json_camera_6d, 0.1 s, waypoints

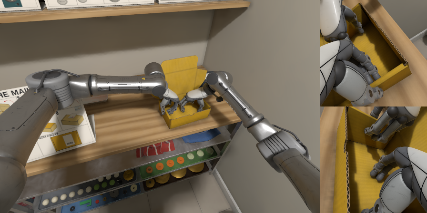R 170 21 798, -1 71 70, -98 -14 13, 66, tips 12 8 133, 26 91 135, 7 91 135, -11 44 69. L 33 30 736, -23 76 61, -91 5 -42, 12, tips 16 -34 134, 24 -61 133, 6 -62 130, -11 -47 60. Base. Head 5 44. Camera 587, 0 -72 -70
{"right": {"position": [0.170, 0.021, 0.798], "rotation": [-0.188, 0.690, -0.699, -0.982, -0.137, 0.129], "gripper": 0.066, "thumb": [0.012, 0.008, 0.133], "index": [0.026, 0.091, 0.135], "middle": [0.007, 0.091, 0.135], "ring": [-0.011, 0.044, 0.069]}, "left": {"position": [0.033, 0.030, 0.736], "rotation": [0.348, 0.651, -0.675, -0.908, 0.054, -0.415], "gripper": 0.012, "thumb": [0.016, -0.034, 0.134], "index": [0.024, -0.061, 0.133], "middle": [0.006, -0.062, 0.130], "ring": [-0.011, -0.047, 0.060]}, "base": [0.000, 0.000, 0.000], "head": [0.089, 0.770]}

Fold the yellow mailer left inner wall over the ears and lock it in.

{"right": {"position": [0.172, 0.034, 0.809], "rotation": [-0.174, 0.683, -0.710, -0.985, -0.123, 0.123], "gripper": 0.064, "thumb": [0.012, 0.011, 0.134], "index": [0.026, 0.090, 0.136], "middle": [0.007, 0.090, 0.135], "ring": [-0.011, 0.044, 0.069]}, "left": {"position": [0.029, 0.037, 0.743], "rotation": [0.351, 0.650, -0.674, -0.922, 0.114, -0.371], "gripper": 0.001, "thumb": [0.020, -0.071, 0.116], "index": [0.023, -0.048, 0.127], "middle": [0.006, -0.052, 0.127], "ring": [-0.011, -0.046, 0.061]}, "base": [0.000, -0.001, 0.000], "head": [0.092, 0.766]}
